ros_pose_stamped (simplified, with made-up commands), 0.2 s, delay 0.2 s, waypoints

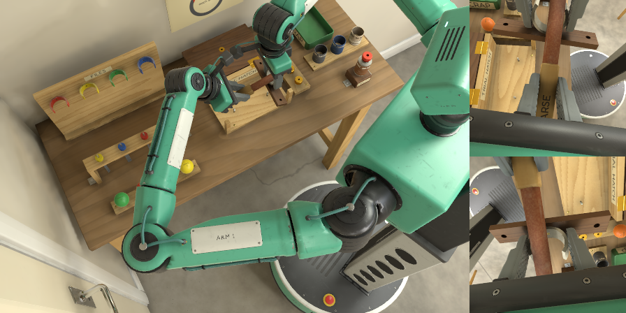R 444 11 272, -6 -4 -100, 91 -41 -4, 47. L 476 97 263, -28 -65 -70, -89 44 -5, 21. Base. Camera 101 572 1261, 25 -30 -92, -76 -65 0
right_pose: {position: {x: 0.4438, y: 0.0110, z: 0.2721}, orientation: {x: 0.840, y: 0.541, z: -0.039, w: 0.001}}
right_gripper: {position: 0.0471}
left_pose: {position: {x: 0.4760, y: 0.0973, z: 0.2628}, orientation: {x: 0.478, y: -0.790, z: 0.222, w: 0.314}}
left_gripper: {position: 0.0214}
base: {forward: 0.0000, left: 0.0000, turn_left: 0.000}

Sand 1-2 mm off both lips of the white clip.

right_pose: {position: {x: 0.4466, y: 0.0082, z: 0.2728}, orientation: {x: 0.840, y: 0.542, z: -0.039, w: 0.002}}
right_gripper: {position: 0.0410}
left_pose: {position: {x: 0.4543, y: 0.0631, z: 0.2762}, orientation: {x: 0.468, y: -0.795, z: 0.215, w: 0.320}}
left_gripper: {position: 0.0000}
base: {forward: -0.0004, left: 0.0001, turn_left: 0.000}
